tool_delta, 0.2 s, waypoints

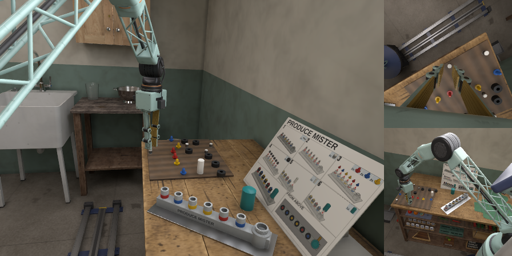R -157 447 1048, 0 100 -1, 45 1 89, 30. Base. Camera 1374, 2 33 94, 100 -6 0

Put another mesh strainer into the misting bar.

R507505501499501500500 B500500500
